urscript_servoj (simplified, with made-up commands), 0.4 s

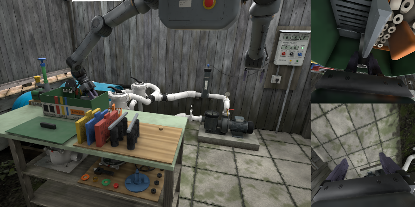R joints 27 2 3 72 -1 -99 -3, 582 -279 1080, 0 0 -100, 0 100 0, 94. L joints -13 69 -97 38 48 58 43, -5 639 959, 9 -55 -83, 98 18 -1, 30. Torso joints 710. Base. Camera -906 -223 1373, 85 40 -35, 43 -90 2
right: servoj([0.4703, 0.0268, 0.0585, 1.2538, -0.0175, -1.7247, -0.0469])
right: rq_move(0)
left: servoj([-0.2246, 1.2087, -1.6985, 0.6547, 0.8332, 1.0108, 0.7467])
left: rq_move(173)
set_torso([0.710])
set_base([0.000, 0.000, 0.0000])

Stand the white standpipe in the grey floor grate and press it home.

right: servoj([0.4705, 0.0285, 0.0595, 1.2544, -0.0181, -1.7256, -0.0479])
left: servoj([-0.2551, 1.1300, -1.6104, 0.5430, 0.7828, 1.0725, 0.7224])
left: rq_move(196)
set_base([0.000, 0.000, 0.0001])
